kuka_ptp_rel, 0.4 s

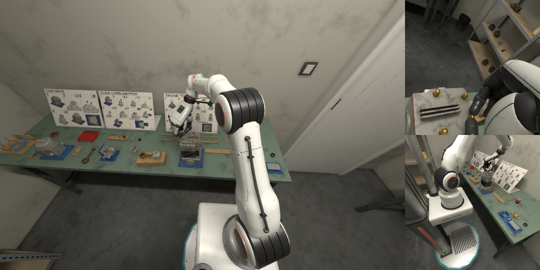R joints -21 37 77 -1 105 -159, 536 298 1031, -2 0 -100, -75 66 1, 0, tips 24 52 155, 26 79 158, 9 62 105, -14 57 94, -31 56 85. Torso joints 571. Base. Head 3 49. Camera 19 162 1634, 65 3 -76, 5 -100 0

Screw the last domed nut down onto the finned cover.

PTP_REL {A1 -0.89, A2 -5.89, A3 7.35, A4 5.15, A5 -14.13, A6 16.24}
SET_thumb({thumb_x 0.7, thumb_y 0.3, thumb_z -1.6})
SET_index({index_x 0.8, index_y -3.0, index_z -2.1})
